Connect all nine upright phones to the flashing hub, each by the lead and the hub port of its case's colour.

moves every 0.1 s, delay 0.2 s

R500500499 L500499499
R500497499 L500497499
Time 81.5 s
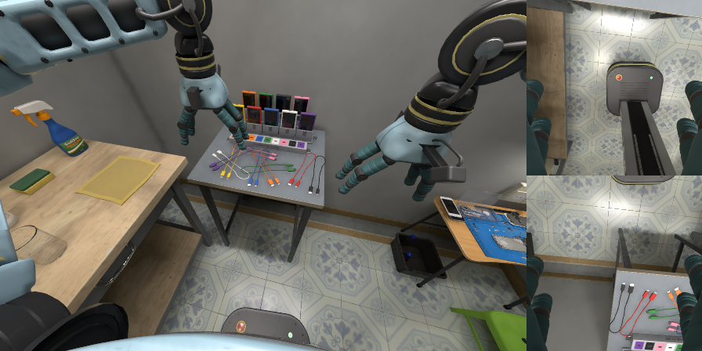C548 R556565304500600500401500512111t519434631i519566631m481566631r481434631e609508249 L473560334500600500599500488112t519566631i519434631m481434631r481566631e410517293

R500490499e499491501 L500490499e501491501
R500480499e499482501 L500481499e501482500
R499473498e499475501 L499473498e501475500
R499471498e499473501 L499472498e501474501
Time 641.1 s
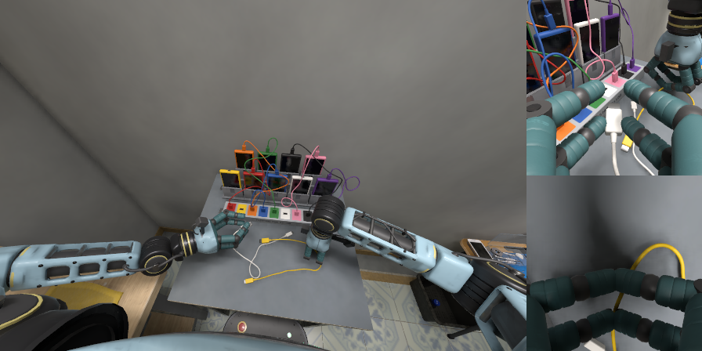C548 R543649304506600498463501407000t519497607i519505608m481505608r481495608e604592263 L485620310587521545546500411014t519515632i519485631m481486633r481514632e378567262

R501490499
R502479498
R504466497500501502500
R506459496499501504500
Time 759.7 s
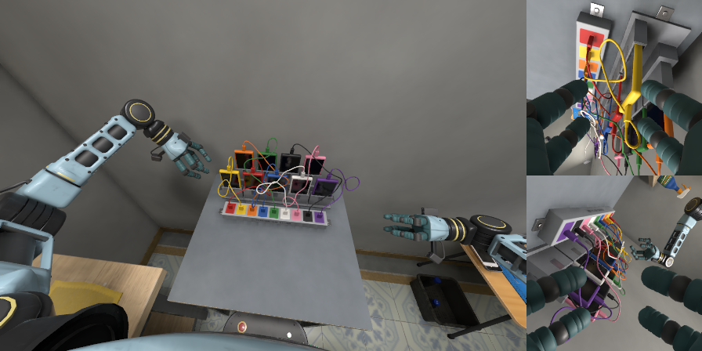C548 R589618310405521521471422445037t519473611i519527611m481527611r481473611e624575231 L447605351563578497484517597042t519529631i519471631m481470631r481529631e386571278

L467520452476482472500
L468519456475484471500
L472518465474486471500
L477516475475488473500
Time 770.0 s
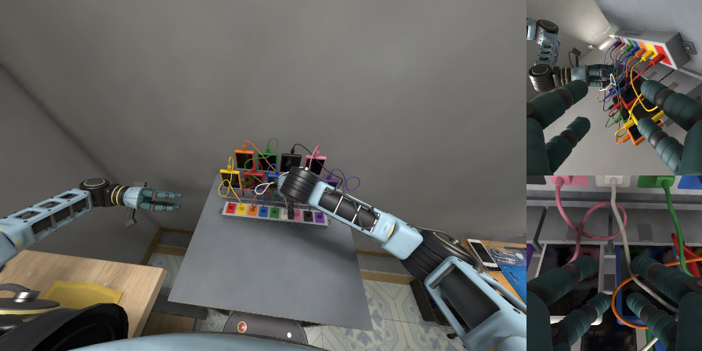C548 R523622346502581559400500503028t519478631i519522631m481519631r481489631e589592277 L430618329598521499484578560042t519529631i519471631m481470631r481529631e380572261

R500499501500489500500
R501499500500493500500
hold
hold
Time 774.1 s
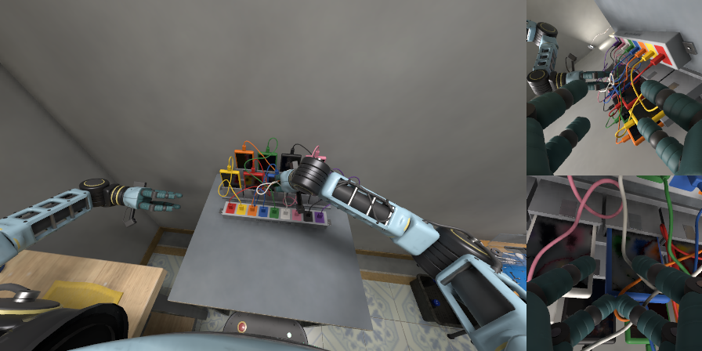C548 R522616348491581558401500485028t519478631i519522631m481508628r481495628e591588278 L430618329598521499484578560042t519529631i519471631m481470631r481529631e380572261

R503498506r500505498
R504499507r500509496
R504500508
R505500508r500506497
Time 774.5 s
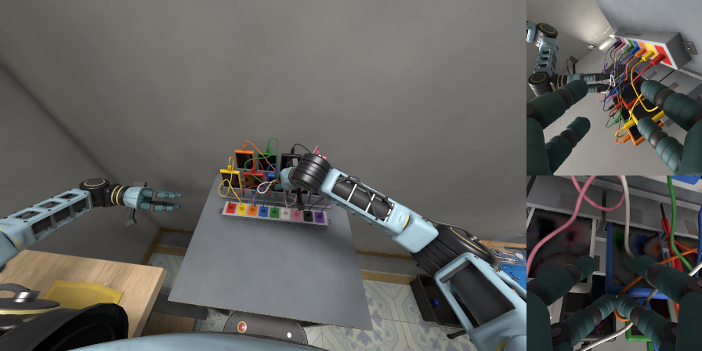C548 R522615350491581558401500484028t519478631i519522631m481508628r481494629e591588279 L430618329598521499484578561042t519529631i519471631m481470631r481529631e380572261

R501500500500500500500r500505498
R500500497
Rr500505498
hold
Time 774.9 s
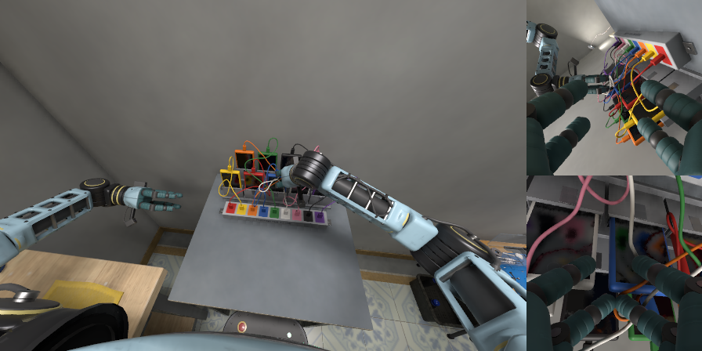C548 R522615350491581558401500484028t519478631i519522631m481507628r481493629e591588279 L430618329598521499484578560042t519529631i519471631m481470631r481529631e380572261

hold
hold
hold
hold
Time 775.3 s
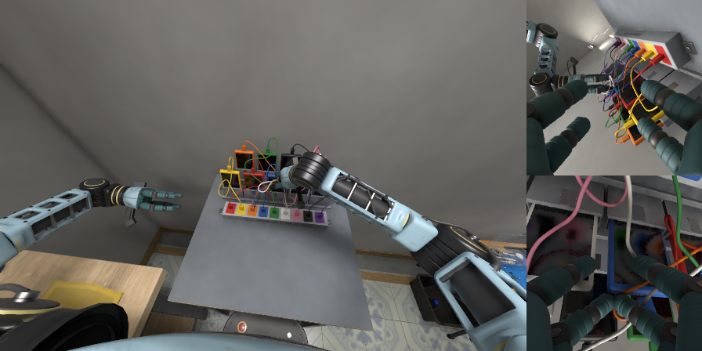C548 R522615350491581558401500484028t519478631i519522631m481507628r481493629e591588279 L430618329598521499484578560042t519529631i519471631m481470631r481529631e380571261

R502499500
R503499502
R504499504
R505499505
R506499506
R506499506
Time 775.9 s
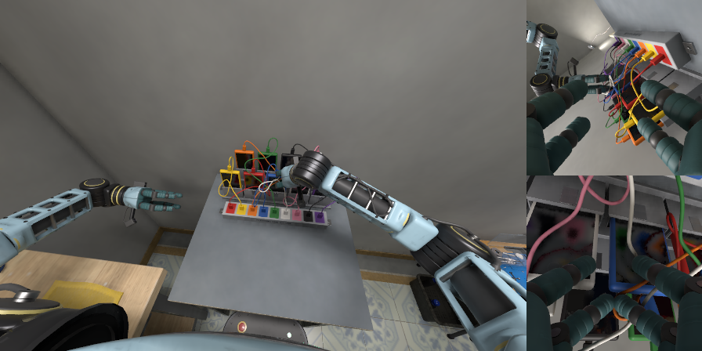C548 R523615351491581558401500484028t519478631i519522631m481507628r481493629e591587279 L430618329598521499484578560042t519529631i519471631m481470631r481529631e380572261

R506500506
R506500505501501500500
R501500499500500500500t500498500
Rt499496500
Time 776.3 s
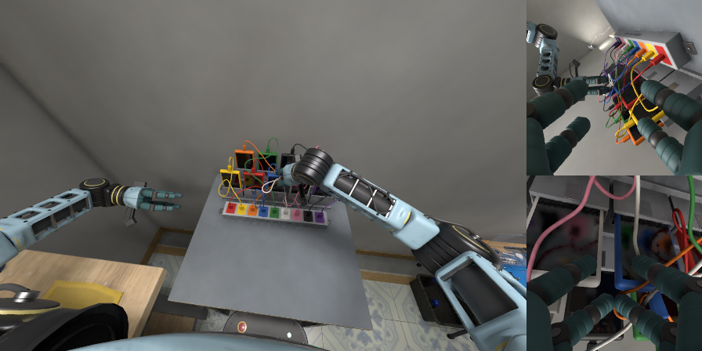C548 R524615353491581558401500484027t519479631i519522631m481507628r481493629e591587279 L430618329598521499484578561042t519529631i519471631m481470631r481529631e380572261

R500500499500500500500t499494501
Rt498494501
R501499499t499494502
Rt499494502
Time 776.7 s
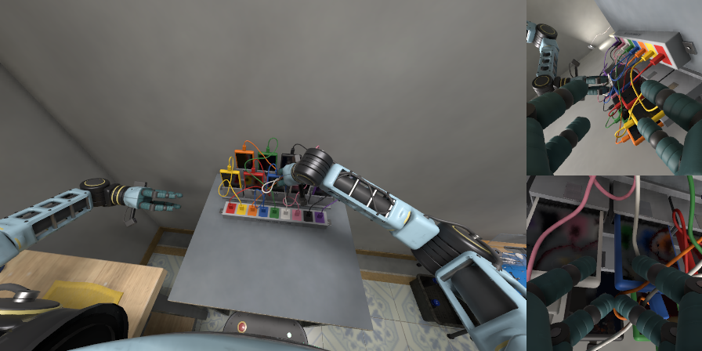C548 R524615352491581557401500484028t518478631i519522631m481507628r481493629e591587279 L430618329598521499484578560042t519529631i519471631m481470631r481529631e380572261

hold
Rt500496502
Rt501505500i500496500m500506503r500496502
R502496498501500500500t501507499i500495500
R501493494t500506499i500495500m500510503r500491502
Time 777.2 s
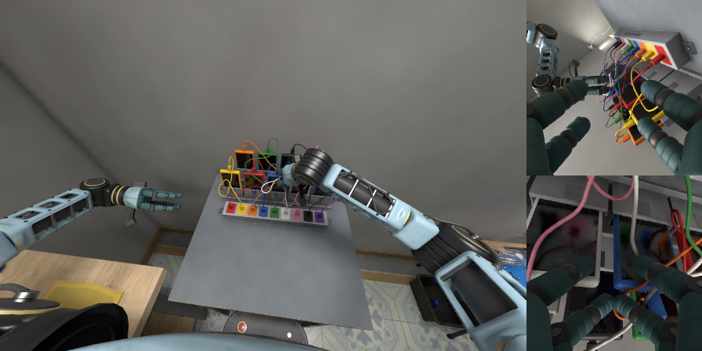C548 R524615352491581558401500484029t518477632i519522631m481507628r481493630e591587279 L430618329598521499484578560042t519529631i519471631m481470631r481529631e380572261

R498487489499502500500i500496500m500510502r500490501
R495483485497503500500m500509501r500490500
R490482483494506500500i500499500m500507501r500494500
R486483485491508500500m500504500r500499500
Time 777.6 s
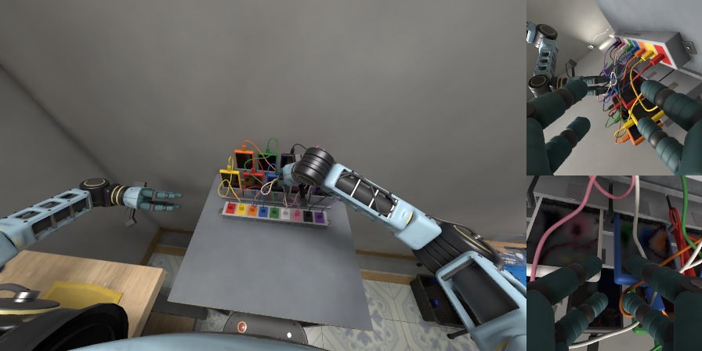C548 R523612349492582557401500486018t518483631i519517631m481517631r481483631e591586279 L430618329598521499484578560042t519529631i519471631m481470631r481529631e379571261

R482487489489510501500
R480490493488511500500r500502500
R479493496488512500500m500501500
R480496499488512499500
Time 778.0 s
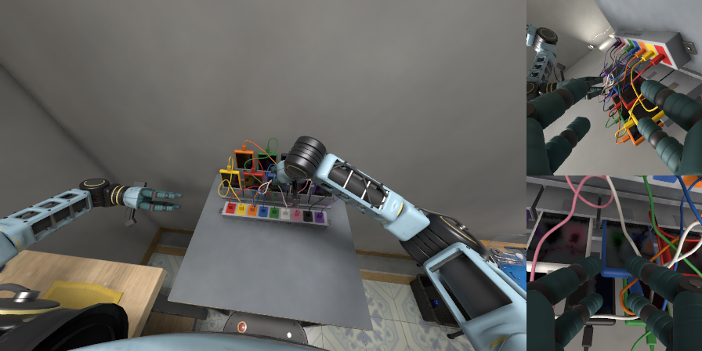C548 R518607346497588548400498497017t518483631i519517631m481519631r481482631e583585284 L430618329598521499484578560042t519529631i519471631m481470631r481529631e379572261

R483499502490511499500
R488502504492508499500m500502501
R493502503496505500500
hold
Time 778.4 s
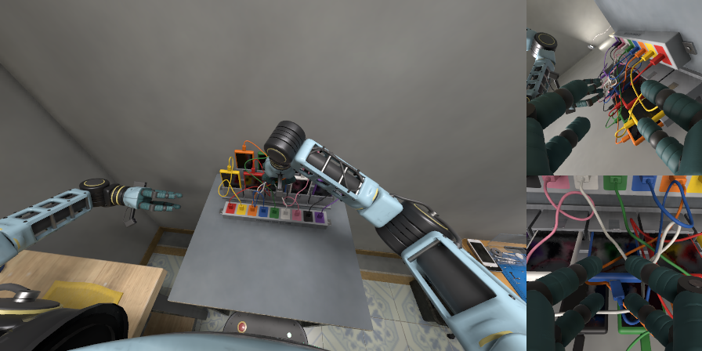C548 R512607346504593536401500510017t518483631i519517631m481516630r481483631e572582289 L430618329598521499484578560042t519529631i519471631m481470631r481529631e380571261

Rm500506502
R500499499500500500500
Rm500507502
Rm500507502
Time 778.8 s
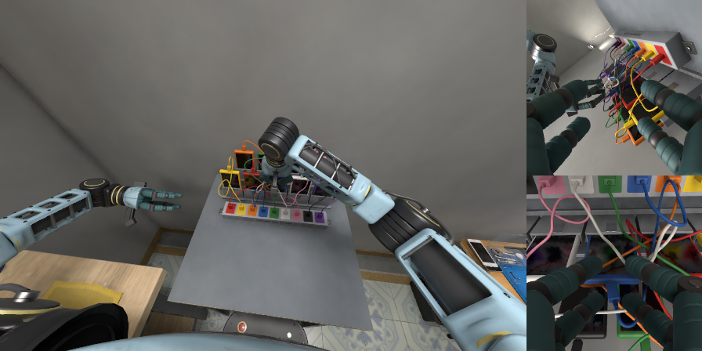C548 R511607346505594535401500512017t518483631i519517631m481515630r481483631e570582289 L430618329598521499484578560042t519529631i519471631m481470631r481529631e379571261

R500500499m500507502
R500500500m500508502
R500501502
R501501504500499501500m500508502
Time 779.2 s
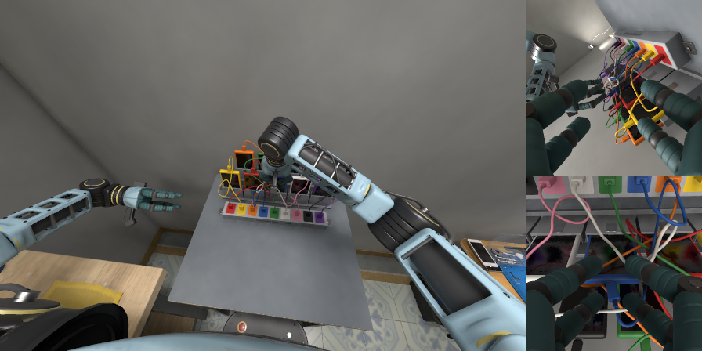C548 R511607347505594534401500513017t518483631i519517631m481515631r481483631e570581290 L430618329598521499484578560042t519529631i519471631m481470631r481529631e379571261

R501501505m500508502
R501501506m500508502
R501502506
R501502507m500508502
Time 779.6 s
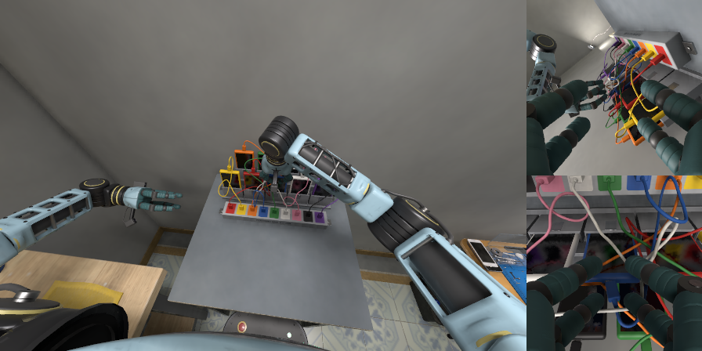C548 R511608348504594534401500512017t518483631i519517631m481516631r481483631e570581290 L430618329598521499484578560042t519529631i519471631m481470631r481529631e379571261

R501502506
R501501505
Rm500509502
hold
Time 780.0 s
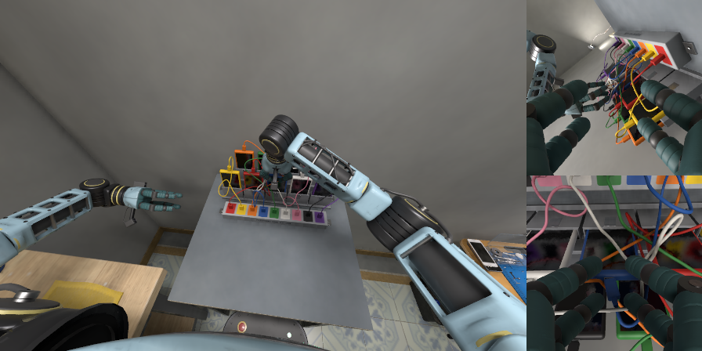C548 R512608350504594534401500512017t518483631i519517631m481516631r481483631e569581290 L430618329598521499484578560042t519529631i519471631m481470631r481529631e380572261

R501500501500499500500r500499500
hold
hold
R501500499m500509502
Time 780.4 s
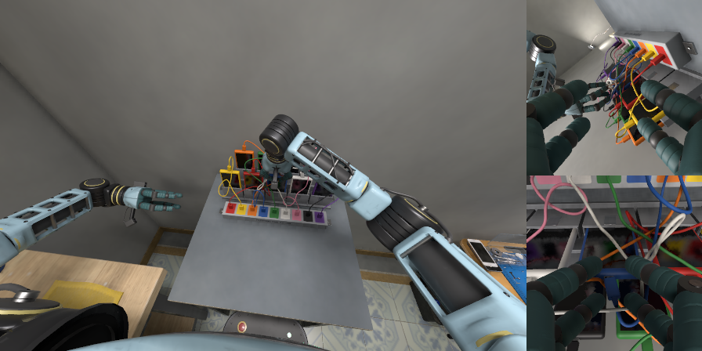C548 R512608351504594534401500512017t518483631i519517631m481516631r481484631e569581290 L430618329598521499484578560042t519529631i519471631m481470631r481529631e380572261

R501500495r500498500
R503499490
R505497484
R507494479
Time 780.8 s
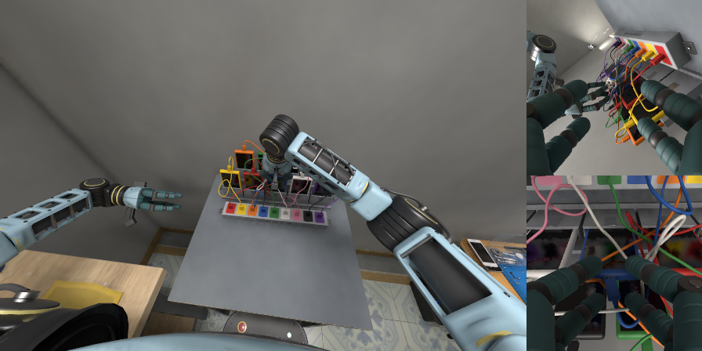C548 R512608349504594534401500512017t518483631i519517631m481518632r481483631e570581290 L430618329598521499484578560042t519529631i519471631m481470631r481529631e380572261

R510491478r500501500
R511488480m500503500r500501500e516497498
R511487486m500501500e515491501
R509488492m500496499e511488503
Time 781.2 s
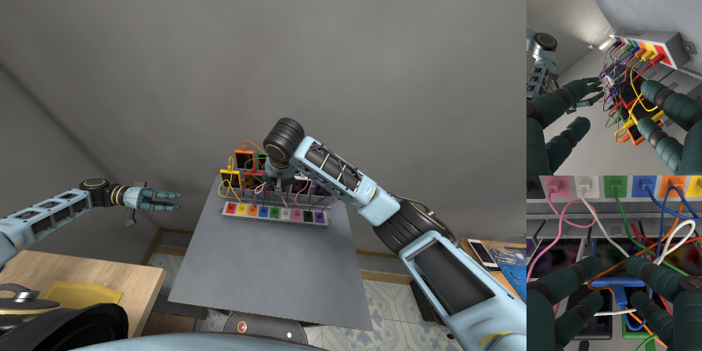C548 R514606343504594534401500512017t518483631i519517631m481524633r481483631e574582288 L430618329598521499484578560042t519529631i519471631m481470631r481529631e380571261

R506492496m500494499
R503495498m500494499
hold
hold
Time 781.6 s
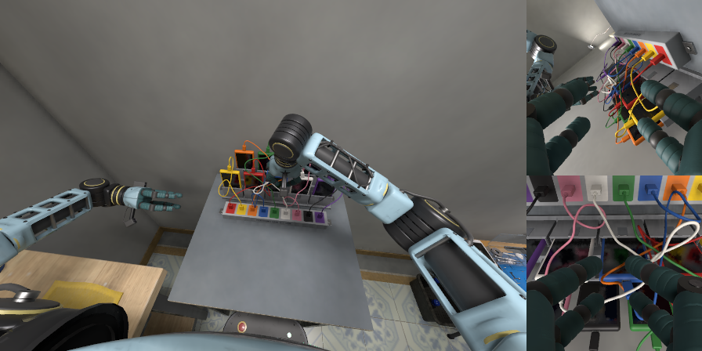C548 R516603341504594534401500511017t518483631i519517631m481520632r481483631e577579289 L430618329598521499484578560042t519529631i519471631m481470631r481529631e380571261

hold
R497501501
R493502503
R490504507
R489506510
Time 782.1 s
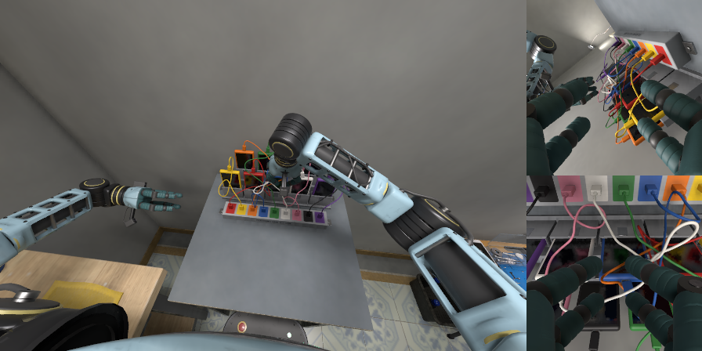C548 R515603342504594534401500511017t518483631i519517631m481518632r481483631e576579289 L430618329598521499484578560042t519529631i519471631m481470631r481529631e380571261

R492508513501500500500
R495508515
R499508516
R501508516
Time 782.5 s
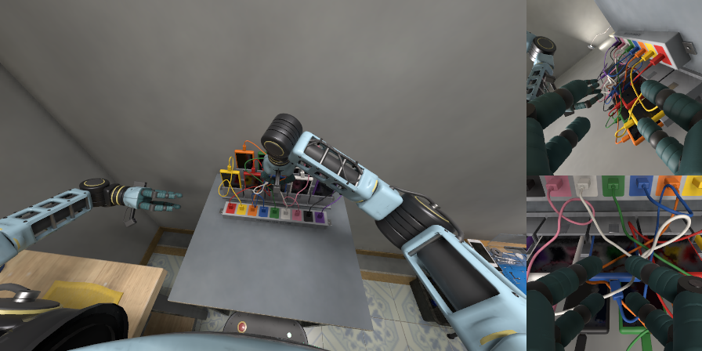C548 R512606346504594534401500512017t518483631i519517631m481518632r481483631e573579290 L430618329598521499484578560042t519529631i519471631m481470631r481529631e380571261

R502506513
R502504509
hold
R501501501
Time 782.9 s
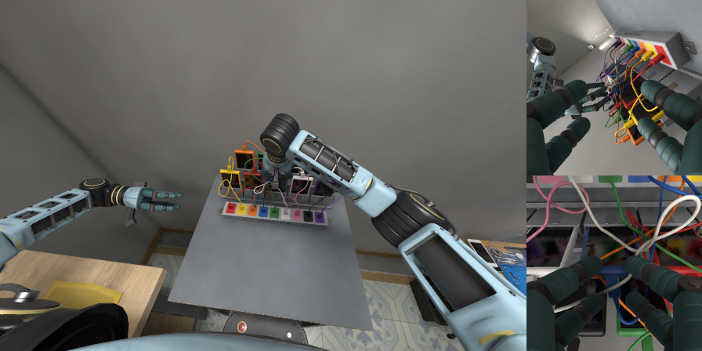C548 R512608351504594534401500512017t518483631i519517631m481518632r481483631e571578291 L430618329598521499484578560042t519529631i519471631m481470631r481529631e380571261

hold
R501500499
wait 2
Rt500502500i500499500m500482494r500517495
Rm500480492r500519493
Rm500483493
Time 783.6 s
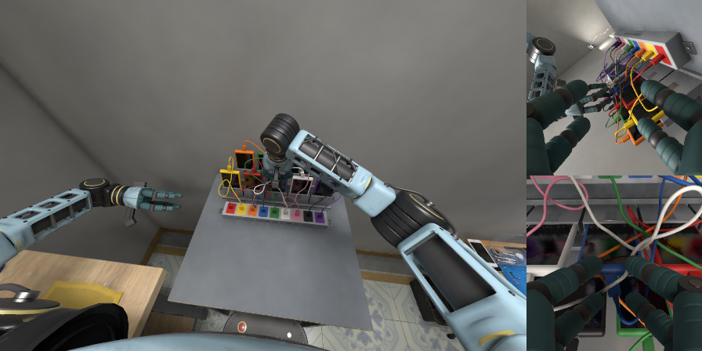C548 R512608352504594535401500512017t518483631i519517631m481517632r481483631e571578291 L430618329598521499484578560042t519529631i519471631m481470631r481529631e380571261

Rm500483491r500515493
Rm500479488r500520489
hold
hold
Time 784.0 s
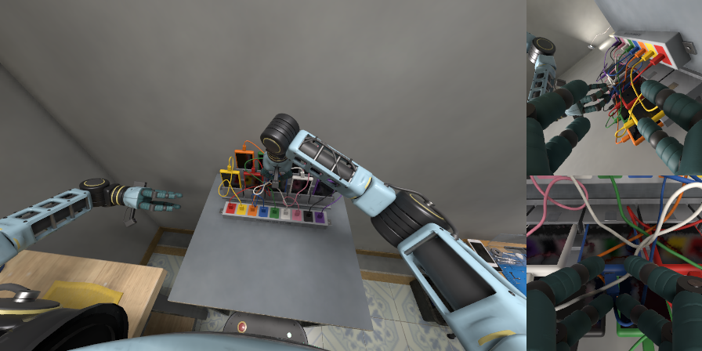C548 R512608352504594535401500512015t518485631i519516631m481508629r481492629e571578291 L430618329598521499484578560042t519529631i519471631m481470631r481529631e380571261

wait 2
R502500498
R504500497
R505501497
R505503498
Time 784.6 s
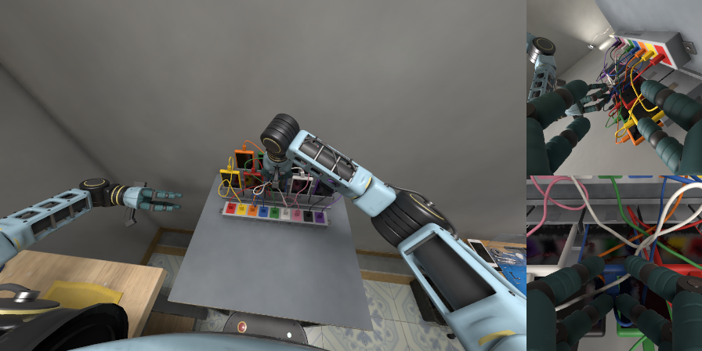C548 R513608352504594535401500512014t518485631i519516631m481508629r481492629e571578291 L430618329598521499484578560042t519529631i519471631m481470631r481529631e380571261

R504505499499501500500
R502507499
R502508500
R501510500
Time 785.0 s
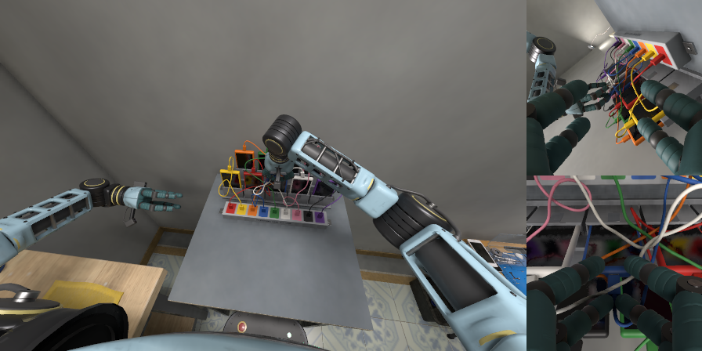C548 R513609352504594535401500512014t518485631i519516631m481508629r481492629e572579291 L430618329598521499484578561042t519529631i519471631m481470631r481529631e380572261

R502510500
hold
hold
R502504500500500500500t500498500i500502500m500488494r500511495
